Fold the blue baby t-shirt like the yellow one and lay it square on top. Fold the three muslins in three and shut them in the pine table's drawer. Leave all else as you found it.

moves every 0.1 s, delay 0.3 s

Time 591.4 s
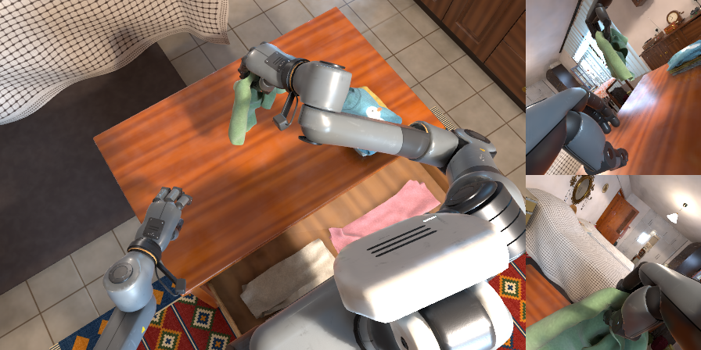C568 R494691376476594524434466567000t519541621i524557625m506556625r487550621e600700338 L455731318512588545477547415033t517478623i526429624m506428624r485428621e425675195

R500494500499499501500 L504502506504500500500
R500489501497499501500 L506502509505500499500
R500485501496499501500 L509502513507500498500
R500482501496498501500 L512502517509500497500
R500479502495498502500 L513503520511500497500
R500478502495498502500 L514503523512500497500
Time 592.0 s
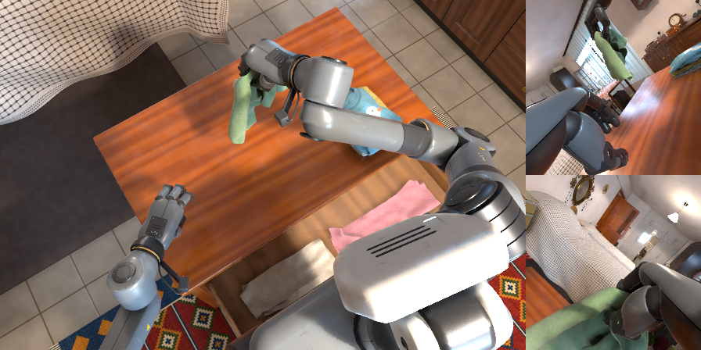C568 R494688376475594522433467567000t519541621i524557625m506556625r487550621e599699339 L456731321513586549478551417033t517478623i526429624m506428624r485428621e428680194

R500479502495498502500 L515503524512500497500
R500480502494499502500 L515502524512500498500
R500483502494499502500 L514502524512500497500
R500485503495498501500 L513503524511500497500e539529520
R500487503495498501500 L513503524510499497500e537525523
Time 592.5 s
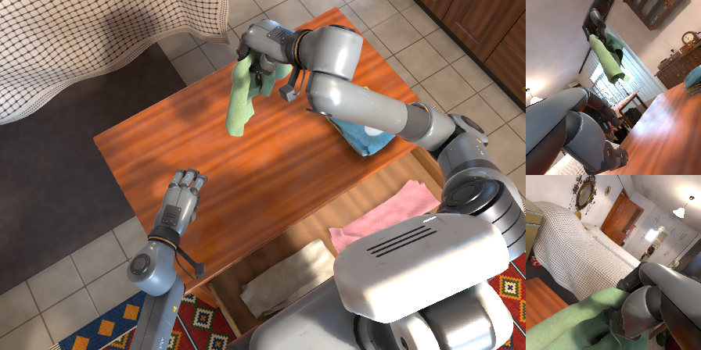C568 R494676377471595512432471567000t519541621i524557625m506556624r487550621e594696344 L464731333518573566481568429033t517478623i526429624m506428624r485428621e443702199

R500488502494499502500 L513503525510500497500
R500489502494499502500 L512502525510500497500
R499489502495499502500 L512502525510500497500
R500490501495499502500 L512503526510500498500
R500492501495499502500 L511503526509500498500
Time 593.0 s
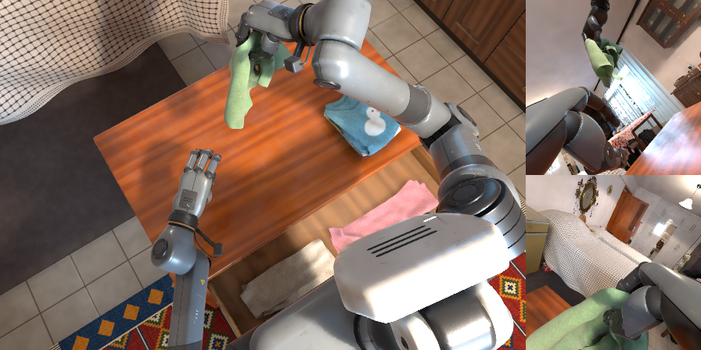C568 R493668378468595501431476568000t519541621i524557625m506556624r487550621e589693348 L471731347521557580485582445033t517478623i526429624m506428624r485428621e464718211

R500493502495499501500 L509502524508500498500
R500496501496499501500r500499500 L508502520507500498500
R499497501497500501500 L507501517506500499500
R499498501498500501500 L505501512504500499500
L503501508
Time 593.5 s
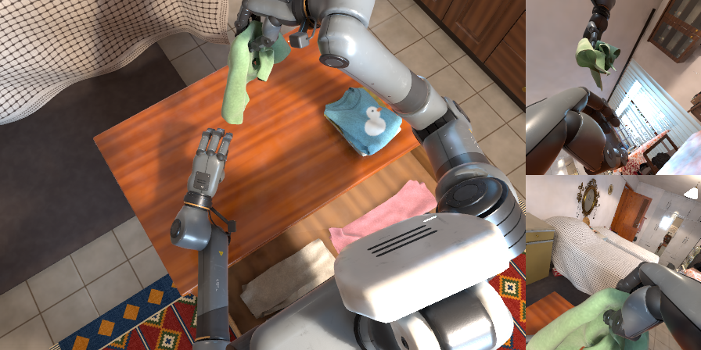C568 R493662378465593491430481569000t519541621i524557625m506556624r487550621e586691350 L477732361523541588489591461033t517478623i526429624m506428624r485428621e477723227

hold
L500501501
hold
R500501499499500500500
L500501500501500500500
